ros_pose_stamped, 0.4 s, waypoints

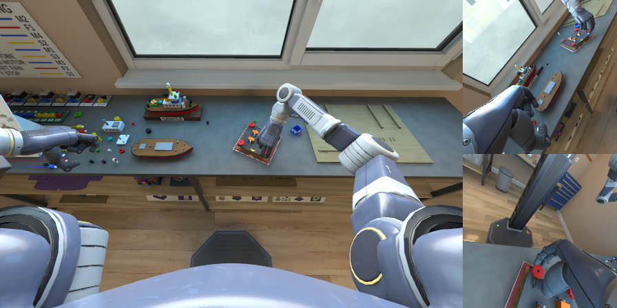R 481 -155 58, 0 1 -100, -84 54 1, 23, tips 15 27 124, 24 64 125, 6 65 125, -10 43 56, -22 42 51. L 344 420 232, 0 -1 -100, -88 48 0, 21, tips 17 -22 107, 17 -72 108, 6 -43 74, -10 -40 66, -21 -39 60. Base. Head 0 57. Camera 103 1 633, 54 0 -84, 0 -100 0
right_pose: {position: {x: 0.4811, y: -0.1546, z: 0.0583}, orientation: {x: -0.478, y: 0.878, z: 0.003, w: 0.000}}
right_gripper: {position: 0.0225}
right_thumb: {thumb_x: 0.0148, thumb_y: 0.0267, thumb_z: 0.1244}
right_index: {index_x: 0.0240, index_y: 0.0639, index_z: 0.1254}
right_middle: {middle_x: 0.0057, middle_y: 0.0646, middle_z: 0.1252}
right_ring: {ring_x: -0.0098, ring_y: 0.0432, ring_z: 0.0560}
right_little: {little_x: -0.0219, little_y: 0.0422, little_z: 0.0511}
left_pose: {position: {x: 0.3441, y: 0.4205, z: 0.2321}, orientation: {x: 0.508, y: -0.861, z: 0.003, w: 0.002}}
left_gripper: {position: 0.0205}
left_thumb: {thumb_x: 0.0170, thumb_y: -0.0222, thumb_z: 0.1066}
left_index: {index_x: 0.0167, index_y: -0.0720, index_z: 0.1075}
left_middle: {middle_x: 0.0061, middle_y: -0.0434, middle_z: 0.0742}
left_ring: {ring_x: -0.0097, ring_y: -0.0402, ring_z: 0.0663}
left_little: {little_x: -0.0214, little_y: -0.0391, little_z: 0.0597}
base: {forward: 0.0000, left: 0.0000, turn_left: 0.000}
head: {pan: 0.000, tilt: 1.000}

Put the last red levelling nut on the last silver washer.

right_pose: {position: {x: 0.4812, y: -0.1546, z: 0.0532}, orientation: {x: -0.478, y: 0.878, z: -0.001, w: -0.001}}
right_gripper: {position: 0.0087}
right_thumb: {thumb_x: 0.0145, thumb_y: 0.0379, thumb_z: 0.1220}
right_index: {index_x: 0.0226, index_y: 0.0594, index_z: 0.1239}
right_middle: {middle_x: 0.0064, middle_y: 0.0589, middle_z: 0.1224}
right_ring: {ring_x: -0.0099, ring_y: 0.0434, ring_z: 0.0559}
right_little: {little_x: -0.0215, little_y: 0.0422, little_z: 0.0511}
left_pose: {position: {x: 0.3440, y: 0.4199, z: 0.2324}, orientation: {x: 0.508, y: -0.861, z: 0.004, w: 0.002}}
left_gripper: {position: 0.0206}
left_thumb: {thumb_x: 0.0173, thumb_y: -0.0225, thumb_z: 0.1067}
left_index: {index_x: 0.0167, index_y: -0.0721, index_z: 0.1076}
left_middle: {middle_x: 0.0061, middle_y: -0.0433, middle_z: 0.0747}
left_ring: {ring_x: -0.0100, ring_y: -0.0399, ring_z: 0.0669}
left_little: {little_x: -0.0206, little_y: -0.0393, little_z: 0.0593}
base: {forward: 0.0000, left: -0.0003, turn_left: 0.000}
